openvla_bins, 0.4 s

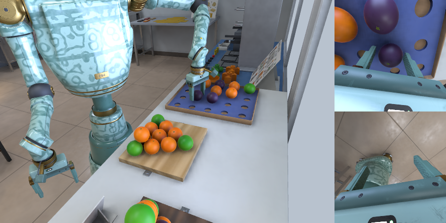R -396 273 779, 6 85 53, -87 31 -39, 110. L 149 -81 1056, 6 84 53, -75 39 -53, 68. Base. Camera 1385, -6 -85 -53

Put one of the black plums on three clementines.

128 128 128 128 128 128 255 128 128 128 128 128 128 117 128 128 128
